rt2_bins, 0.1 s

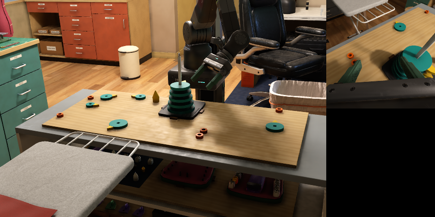R 538 181 165, 62 -49 -61, -58 -81 7, 90. Base. Camera 1922 642 662, -84 -38 -38, -40 92 -5

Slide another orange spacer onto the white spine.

0 145 135 117 129 128 139 118 128 128 128
